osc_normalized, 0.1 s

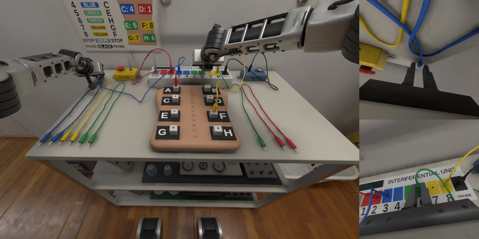R 698 -106 94, 77 0 -63, 1 -100 0, 11. L 753 413 21, 74 14 -66, -19 98 0, 20. Base. Head 0 46. Camera 121 0 345, 70 0 -72, 0 -100 0

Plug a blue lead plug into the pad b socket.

[0.001, 0.000, -0.014, 0.000, 0.000, 0.000, 1.00, -0.001, 0.002, -0.007, 0.000, 0.000, 0.000, 0.64, 0.000, 0.000, 0.000, 0.000, 0.000]
